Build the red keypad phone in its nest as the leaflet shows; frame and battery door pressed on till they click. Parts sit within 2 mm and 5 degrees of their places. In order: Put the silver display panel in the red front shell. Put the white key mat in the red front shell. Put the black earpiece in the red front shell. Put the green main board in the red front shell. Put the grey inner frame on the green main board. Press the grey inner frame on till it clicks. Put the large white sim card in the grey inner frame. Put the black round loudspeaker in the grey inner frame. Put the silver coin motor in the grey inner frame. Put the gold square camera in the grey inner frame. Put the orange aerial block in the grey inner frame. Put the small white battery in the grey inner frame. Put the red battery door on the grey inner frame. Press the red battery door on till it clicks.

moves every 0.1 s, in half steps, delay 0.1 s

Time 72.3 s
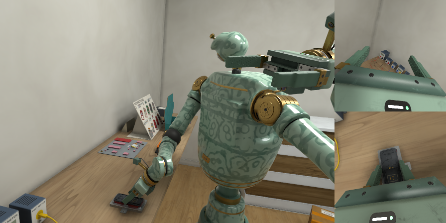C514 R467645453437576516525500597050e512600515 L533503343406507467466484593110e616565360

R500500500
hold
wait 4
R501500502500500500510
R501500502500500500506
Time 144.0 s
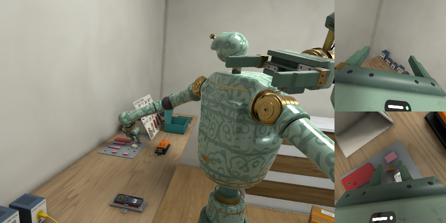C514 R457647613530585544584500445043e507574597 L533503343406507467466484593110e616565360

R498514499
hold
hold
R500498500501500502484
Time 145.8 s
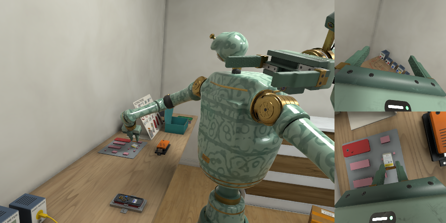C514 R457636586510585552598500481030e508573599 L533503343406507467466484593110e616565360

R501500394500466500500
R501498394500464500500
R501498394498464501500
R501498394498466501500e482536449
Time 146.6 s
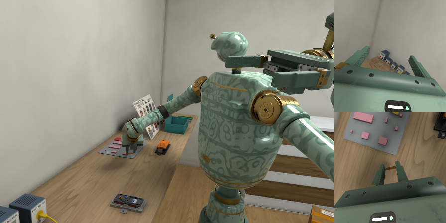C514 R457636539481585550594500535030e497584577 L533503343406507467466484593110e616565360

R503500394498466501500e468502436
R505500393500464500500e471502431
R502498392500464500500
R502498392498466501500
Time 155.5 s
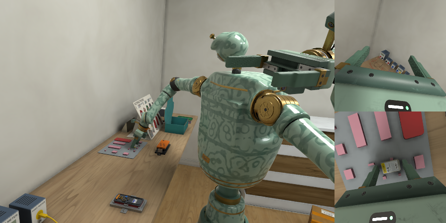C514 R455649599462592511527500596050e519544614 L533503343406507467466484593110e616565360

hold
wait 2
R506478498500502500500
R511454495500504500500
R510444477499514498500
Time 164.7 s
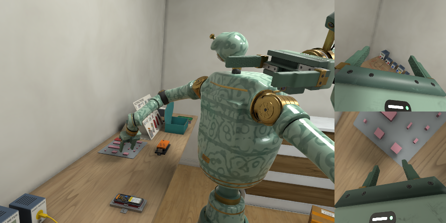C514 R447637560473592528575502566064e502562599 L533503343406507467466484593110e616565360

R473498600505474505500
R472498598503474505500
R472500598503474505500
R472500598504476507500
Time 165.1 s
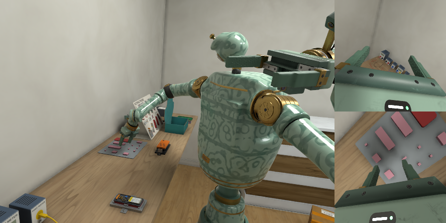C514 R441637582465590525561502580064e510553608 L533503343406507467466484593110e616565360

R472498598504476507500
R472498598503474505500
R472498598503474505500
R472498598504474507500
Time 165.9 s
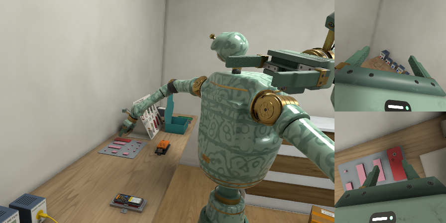C514 R430639623450586513526501596064e515549612 L533503343406507467466484593110e616565360

R495534512503494503500
R499524498
hold
hold
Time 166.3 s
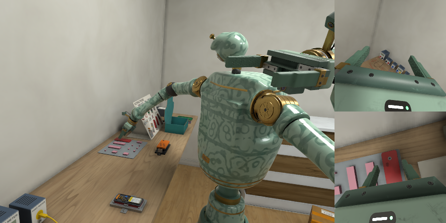C514 R429644625448585513524500597064e514553610 L533503343406507467466484593110e616565360

hold
hold
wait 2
R504508499
R508518498
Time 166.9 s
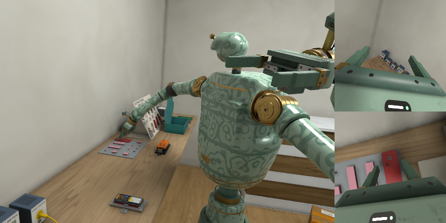C514 R429644625448585513524500597064e514553610 L533503343406507467466484593110e616565360

R506522498
R502520499500502500500
hold
hold
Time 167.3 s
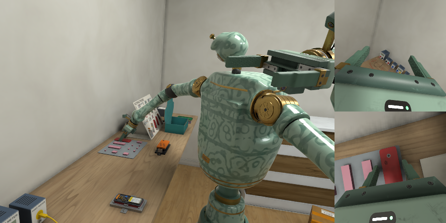C514 R430649624449585513525500597064e513555609 L533503343406507467466484593110e616565360

hold
R501500502500500500483
hold
R500500500
hold
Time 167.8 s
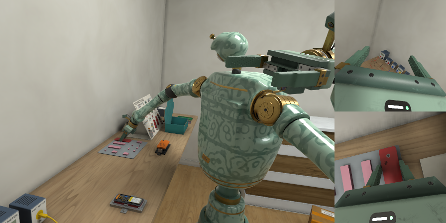C514 R430649625449585513525500597050e513555609 L533503343406507467466484593110e616565360

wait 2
R500478500
R501454496
R506442478
R513444455
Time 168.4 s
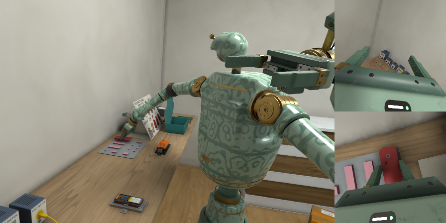C514 R430642624449585513525500597050e515549612 L533503343406507467466484593110e616565360

R520464428
R525488406
R527500398
R527500398
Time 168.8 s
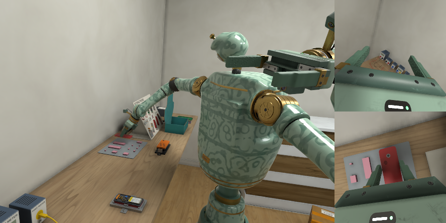C514 R435636607448585514525500597050e518545614 L533503343406507467466484593110e616565360

R527500398
R527500398
R527500400
R527500400
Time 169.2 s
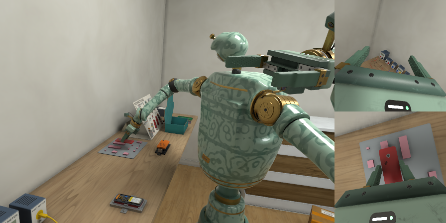C514 R440636584448584513525500597050e515548612 L533503343406507467466484593110e616565360

R527500398
R526500398e470540473
R527500400501500498500
R527498400
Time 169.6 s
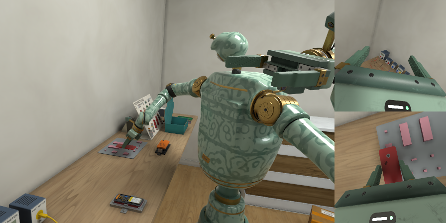C514 R446636562448584513525500597050e509557606 L533503343406507467466484593110e616565360

R527500400
R527500400
R527498400
R527498398
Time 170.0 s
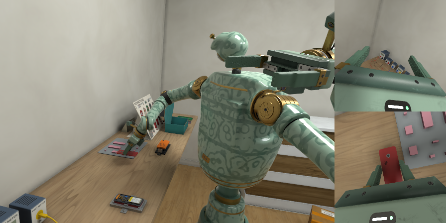C514 R452636539449585514525499597050e502570595 L533503343406507467466484593110e616565360

R525500398
R525500400
R527498400
R527498400
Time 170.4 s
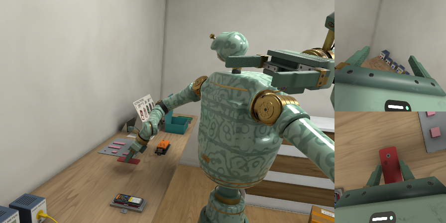C514 R458636517449585514525499597050e496582577 L533503343406507467466484593110e616565360

R527500400
R527500400
R527498400
R527498400
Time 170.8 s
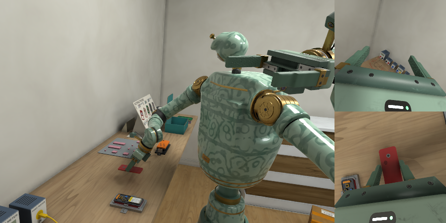C514 R463636494449585514525499597050e494590556 L533503343406507467466484593110e616565360

R527498400501500502500
R527498400
R527498400
R527498400e513492401
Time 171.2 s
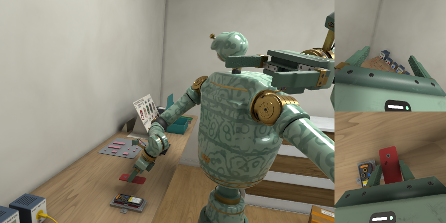C514 R469636472449585515525498597050e497593533 L533503343406507467466484593110e616565360

R526498402
R524502413
R515516446
R506530482
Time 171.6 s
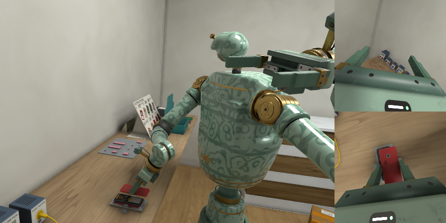C514 R474637452449584515526498597050e501591515 L533503343406507467466484593110e616565360

R500524500
hold
hold
hold
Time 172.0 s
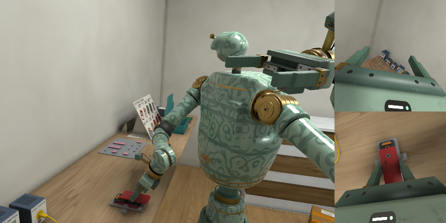C514 R475641451448584514525499597050e501591515 L533503343406507467466484593110e616565360

hold
hold
hold
R488504503
R475508507499500498500
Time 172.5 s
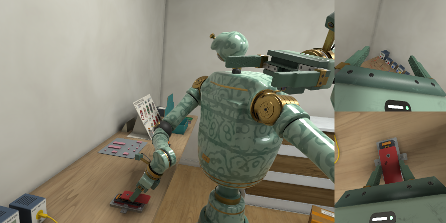C514 R474641451449584514525499597050e501591515 L533503343406507467466484593110e616565360

R471510508
R473508507
R481506505
R490504503498500499500
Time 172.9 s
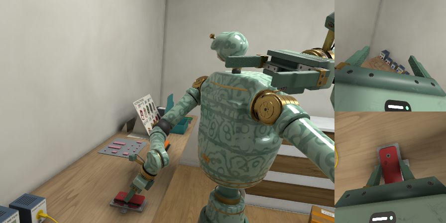C514 R468643453449585514525499597050e498589517 L533503343406507467466484593110e616565360

R497506503
R501506502
R500504500
hold
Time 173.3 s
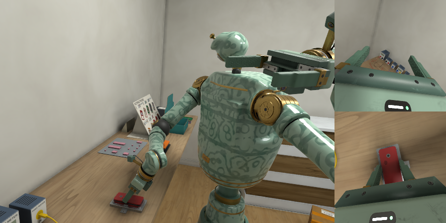C514 R467644453450585513525500597050e498589517 L533503343406507467466484593110e616565360

R502500499
hold
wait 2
R500500500500500500510
R500500500500500500506
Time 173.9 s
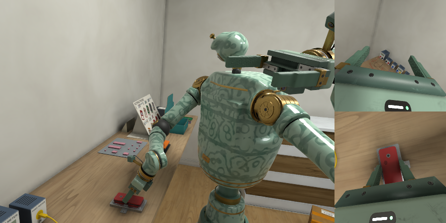C514 R467644453450585513525500597060e498589517 L533503343406507467466484593110e616565360

hold
hold
hold
hold
hold
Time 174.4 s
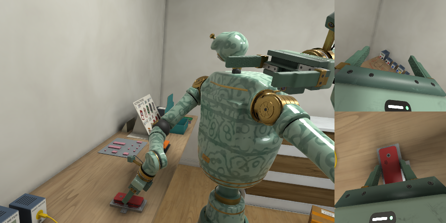C514 R467644453450585513525500597056e498589517 L533503343406507467466484593110e616565360

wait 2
R501492502
R501486502
R498490501
R496498501500500500468
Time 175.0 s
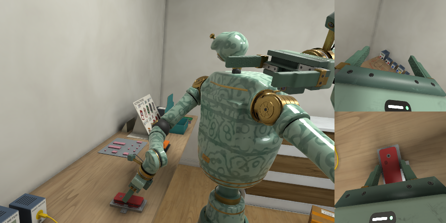C514 R467643453450585513525500597056e498589517 L533503343406507467466484593110e616565360

hold
hold
R501500502
hold
hold
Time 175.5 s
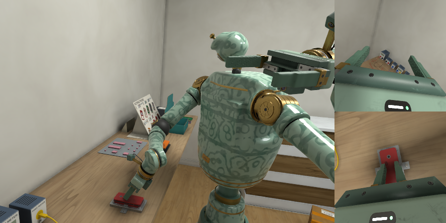C514 R467643453450585513525500597024e498589517 L533503343406507467466484593110e616565360

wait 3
R500502500
R500508500
R500512500
R502514501
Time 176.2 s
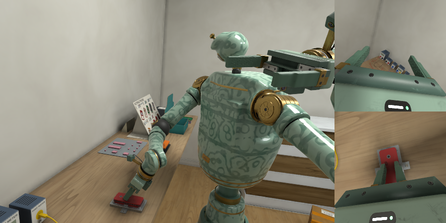C514 R467644453449585513525500597024e498589517 L533503343406507467466484593110e616565360

R502520501
R502524501
R500526500
R501528502
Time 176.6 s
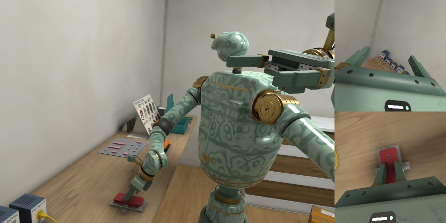C514 R467644453448584514525500597024e498589517 L534503344406506467466484593110e616565360

R501530502
hold
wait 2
R498494499499500496500
R500486500
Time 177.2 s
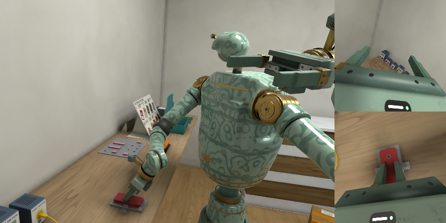C514 R467644453448584514525500597024e498589517 L534503344406506467466484593110e616565360

R498472501
R503464503
R502472501
hold
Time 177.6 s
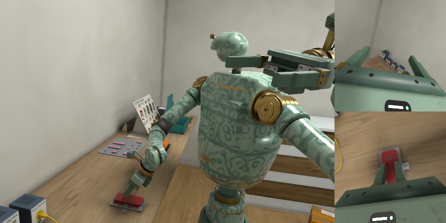C514 R467638453449585513525500597024e497589518 L533503343406507467466484593110e616565360

hold
hold
hold
hold
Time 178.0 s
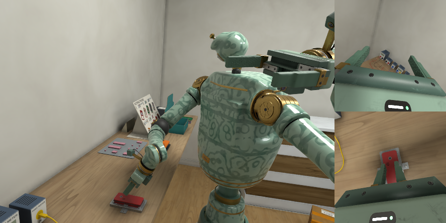C514 R467638453449585513525500597024e497588518 L533503343406507467466484593110e616565360

R500482500500500500515
R500462500500500500540
R506442500500500500534
R516432498500500500523
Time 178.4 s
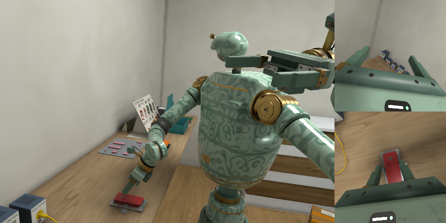C514 R467632453449585513525500597069e497588518 L533503343406507467466484593110e616565360

R533440491
R550456487500500500503e511498478
R549476489e501488481
R537492492e492484486
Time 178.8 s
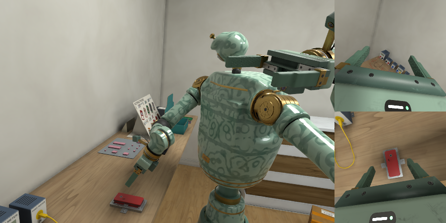C514 R475620450449585512525500597090e498587514 L533503343406507467466484593110e616565360

R520500497e494490491
hold
hold
hold
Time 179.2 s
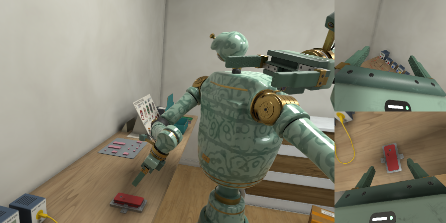C514 R479620450449585513525500597090e497586513 L533503343406507467466484593110e616565360

hold
hold
hold
hold
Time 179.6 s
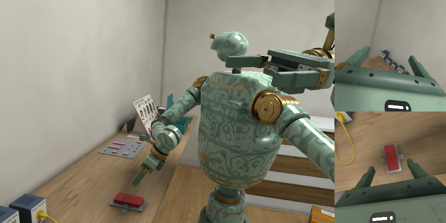C514 R479620450449585513525500597090e497586513 L533503343406507467466484593110e616565360

hold
hold
hold
hold
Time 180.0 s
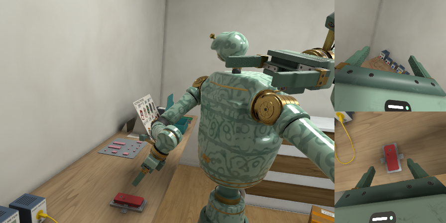C514 R479620450449585513525500597090e497586513 L533503343406507467466484593110e616565360

done
